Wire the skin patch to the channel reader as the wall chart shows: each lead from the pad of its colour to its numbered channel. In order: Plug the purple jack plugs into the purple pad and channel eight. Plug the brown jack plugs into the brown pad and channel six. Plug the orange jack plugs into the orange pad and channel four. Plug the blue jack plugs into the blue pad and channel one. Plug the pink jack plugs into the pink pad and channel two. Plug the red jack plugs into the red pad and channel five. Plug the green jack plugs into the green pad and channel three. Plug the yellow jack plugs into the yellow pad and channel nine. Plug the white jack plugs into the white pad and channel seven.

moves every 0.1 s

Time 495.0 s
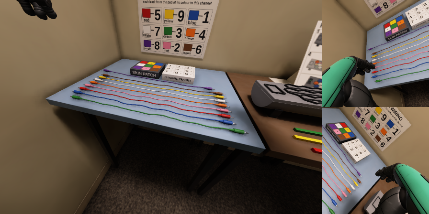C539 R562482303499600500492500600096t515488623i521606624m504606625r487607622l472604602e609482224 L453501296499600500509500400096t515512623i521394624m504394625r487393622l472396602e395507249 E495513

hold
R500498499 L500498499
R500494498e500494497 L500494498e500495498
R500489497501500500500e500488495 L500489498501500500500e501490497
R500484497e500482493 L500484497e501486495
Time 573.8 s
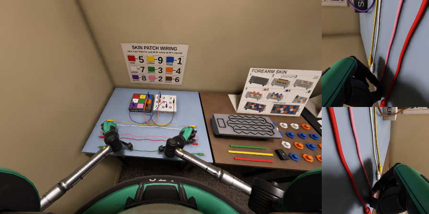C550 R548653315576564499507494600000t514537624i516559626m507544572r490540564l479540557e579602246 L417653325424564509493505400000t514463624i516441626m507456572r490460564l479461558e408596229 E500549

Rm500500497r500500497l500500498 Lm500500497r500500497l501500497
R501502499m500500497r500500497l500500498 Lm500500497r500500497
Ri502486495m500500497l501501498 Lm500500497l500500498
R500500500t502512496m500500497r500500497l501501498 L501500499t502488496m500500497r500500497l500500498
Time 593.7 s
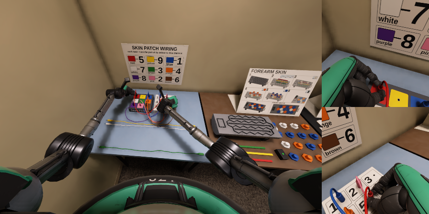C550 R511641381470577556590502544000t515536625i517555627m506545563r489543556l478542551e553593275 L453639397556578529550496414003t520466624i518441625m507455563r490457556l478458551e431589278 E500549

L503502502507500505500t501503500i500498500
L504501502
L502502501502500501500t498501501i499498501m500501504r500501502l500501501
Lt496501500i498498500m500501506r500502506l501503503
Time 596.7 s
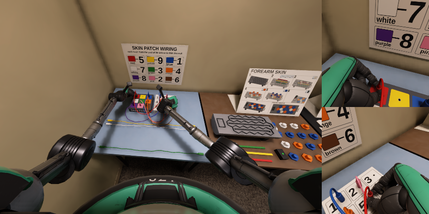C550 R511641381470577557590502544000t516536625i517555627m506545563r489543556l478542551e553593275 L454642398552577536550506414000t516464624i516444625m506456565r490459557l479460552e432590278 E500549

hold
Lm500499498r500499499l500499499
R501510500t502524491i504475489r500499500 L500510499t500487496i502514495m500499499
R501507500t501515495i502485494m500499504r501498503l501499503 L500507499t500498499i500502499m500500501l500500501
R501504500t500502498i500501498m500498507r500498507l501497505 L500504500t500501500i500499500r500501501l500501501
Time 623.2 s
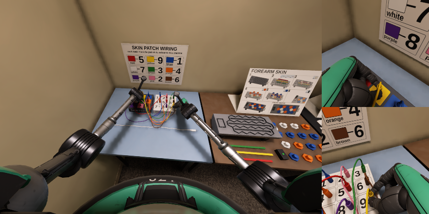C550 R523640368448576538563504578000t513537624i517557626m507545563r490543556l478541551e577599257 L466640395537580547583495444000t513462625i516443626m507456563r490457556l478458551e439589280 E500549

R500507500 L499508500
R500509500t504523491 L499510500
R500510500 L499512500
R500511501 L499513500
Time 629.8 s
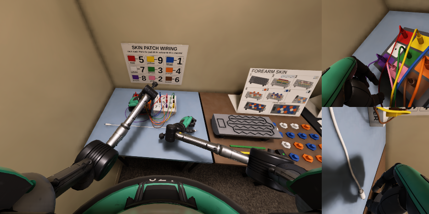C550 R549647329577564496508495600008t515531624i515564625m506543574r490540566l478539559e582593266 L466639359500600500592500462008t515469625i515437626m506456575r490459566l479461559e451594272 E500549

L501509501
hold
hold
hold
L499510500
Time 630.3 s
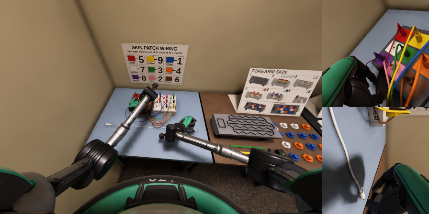C550 R549647329577564496509495600008t515531624i515564625m506543574r490540566l478539559e582593266 L466641359500600500592500462008t515469625i515437626m506456575r490459566l479461559e451594273 E500549

L499519500
R500500500 L499522500
L500518499501500501500
L502512497
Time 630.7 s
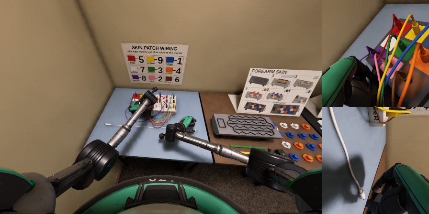C550 R549647329577564496509495600008t515531624i515564625m506543574r490540566l478539559e582593266 L465649359500600500592500462008t515469625i515437626m506456575r490459566l479461559e452594272 E500549

L505505493
L509501486
L513500481e497507489
L514500479e494506491
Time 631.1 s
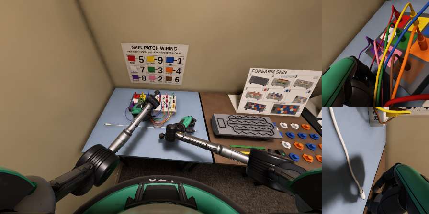C550 R549647329577564496509495600008t515531624i515564625m506543574r490540566l478539559e582593266 L469650354499600501592501461008t515469625i515437626m506456575r490459566l479461559e451596269 E500549

L513499481e495505492
L506493489t500501500
L501485498
L498473504
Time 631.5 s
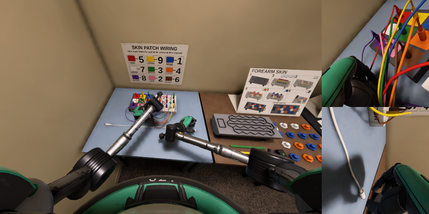C550 R549647329577564496509495600008t515531624i515564625m506543574r490540566l478539559e582593266 L472647349499600501592501461007t515468624i515437626m506456575r490459566l479461559e450598267 E500549

L497466505
L497475503
hold
hold
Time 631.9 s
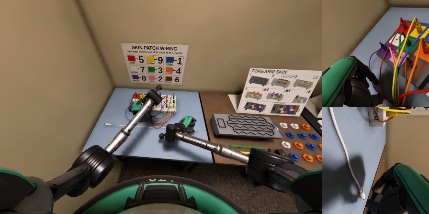C550 R549647329577564496509495600008t515531624i515564625m506543574r490540566l478539559e582593266 L471638350500600501592500461008t515469625i515437626m506456575r490459566l479461559e449597269 E500549

hold
hold
hold
hold
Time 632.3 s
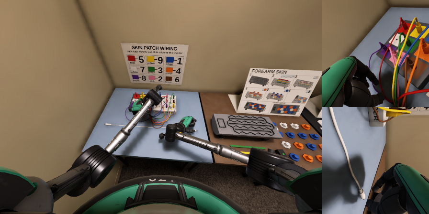C550 R549647329577564496509495600008t515531624i515564625m506543574r490540566l478539559e582593266 L471638351500600501592501461008t515470625i515437626m506456575r490459566l479461559e449597269 E500549

hold
hold
L497496499500504497500
L494493499499509494500
L491492499499515490500
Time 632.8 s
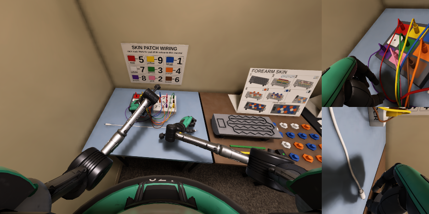C550 R549647329577564496509495600008t515531624i515564625m506543574r490540566l478539559e582593266 L470636350505600500588495454008t515470625i515437626m506456575r490459566l479461559e446598267 E500549

L489493499500520487500e465504487
L488493498501526485500e457503483
L487492498502529485500e457502480
L486492498505531485500
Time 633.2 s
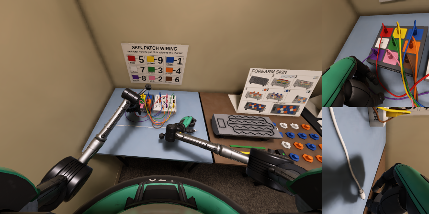C550 R549647329577564496509495600008t515531624i515564625m506543574r490540566l478539559e582593266 L466633349525597495562481424008t515470625i515437626m506456575r490459566l479461559e431599260 E500549

L485492498507531487500
R500499500501500500500 L483491497510531490500
R500499500 L482491496512531494500
L479492495515529501500
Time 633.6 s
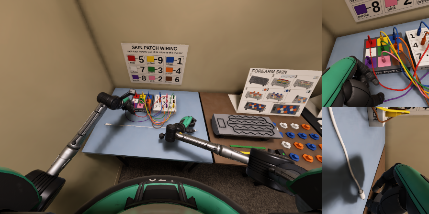C550 R549647329577564497509495599008t515531624i515564625m506543574r490540566l478539559e582593266 L459629348533594496520489403008t515470625i515437626m506456575r490459566l479461559e415597251 E500549

L478493494517526509500
L479494493516520518500
L482496493514513525500
L486499494511507530500
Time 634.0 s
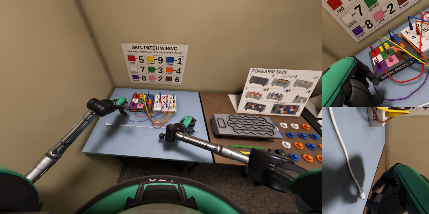C550 R549647329577564497509495599008t515531624i515564625m506543574r490540566l478539559e582593266 L451628346510599509495510401008t515470625i515437626m506456575r490459566l479461559e403592244 E500549

L488500495508503533500
L490501496504500534500
L492502497502498534500
L493503498500496534500
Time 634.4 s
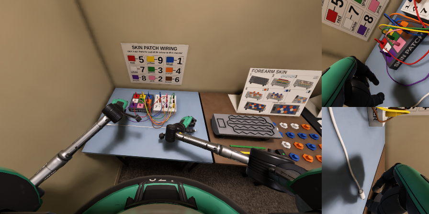C550 R549647329577564497509495599008t515531624i515564625m506543574r490540566l478539559e582593266 L444628344458589517487513402008t515470625i515437626m506456575r490459566l479461559e405593246 E500549

R500499500500500501500 L491503498499495534500
L482506496498494530500
L472510493497495525500
L460519491498497515500e486493494
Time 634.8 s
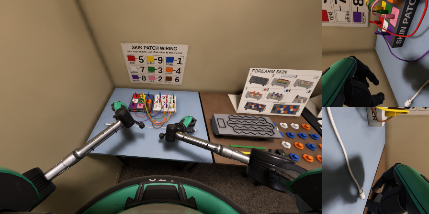C550 R549646329576565497509495599008t515531624i515564625m506543574r490540566l478539559e582593266 L433630342426566511490505401008t515470625i515437626m506456575r490459566l479461559e409594251 E500549

L455528489e477489485
L461532491e481491484
R499500500 L474531493e491496489
L486525496e498500495
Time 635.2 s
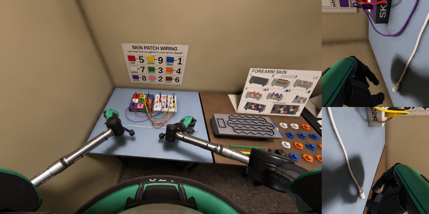C550 R549647329576565497509495599008t515531624i515564625m506543574r490540566l478539559e583593266 L419643339424565510491505401008t515470625i515437626m506456575r490459566l479461559e403591245 E500549

L494518498
L498509499
L499503500
hold
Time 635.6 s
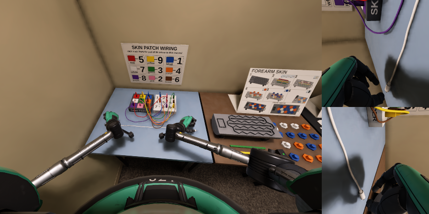C550 R549646329576565497509495599008t515531624i515564625m506543574r490540566l478539559e582593266 L418647338424565510491505401008t515470625i515437626m506456575r490459566l479461559e403591244 E500549

hold
R501505499 L501504501500499500500
R501511499500499499500 L501509501
R501514499e497500501 L501512501500499500500
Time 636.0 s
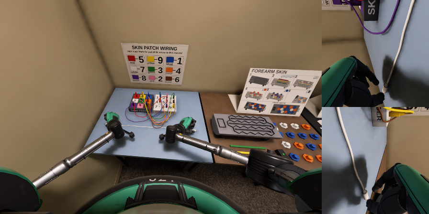C550 R549649329577564497508495600008t515531624i515564625m506543574r490540566l478539559e582593266 L418649339424565509492505400008t515470625i515437626m506456575r490459566l479461559e404592245 E500549

R501513500 L500512500
R500510500 L499510500
R499506499 L500507499
R500503499
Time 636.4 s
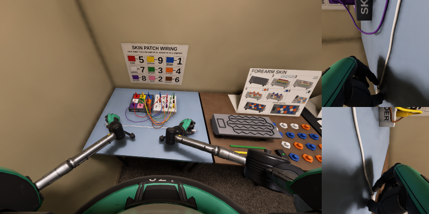C550 R549653329577564498508495600008t514531624i515564625m506543574r490540566l478539559e581593266 L418653339424565509492505400008t513469624i515437626m506456575r490459566l479461559e406593245 E500549

hold
R501501500t502499501 L500501500
Rt503499501 Lt503501500
Rt503500501i500499501 Lt502497500i500503500
R501501500t502504500i500497500 Lt502495500i501505500
Ri500496500 L500501500i501506500
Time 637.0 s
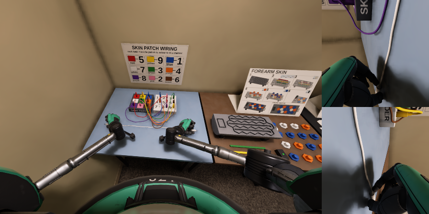C550 R549653329577564498508495600006t513533624i515562625m506543574r490540566l478539559e581594266 L418653339424565509492505400004t513467624i516439626m506456575r490459566l479461559e406593245 E500549

Rt502505500i501494500 Lt502495500i501506500
Rt502505500 Lt502495500i501507499
Rt502505500i501494500 Lt501500500
Rt502501500i501496499 Lt502495498i501508497m500500499r500500499
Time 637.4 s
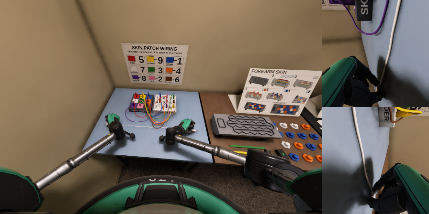C550 R549653329577564498508494600001t513536625i515560627m506543574r490540566l478539559e581594266 L418653339424565509492505400002t514465625i516441626m506456575r490459566l479461559e406593245 E500549

Rt502506498i501492497m500500499r500500499 Lt502490497i502512496m500500497r500500497l500500498
Rt502510496i502487495m500500497r500500497l500500497 Lt503486495i503514494
Rt503513495i503486495l501500497 Li502514495m500500497r500500497l501500497
Rm500500497r500500497 Lm500500497r500500497
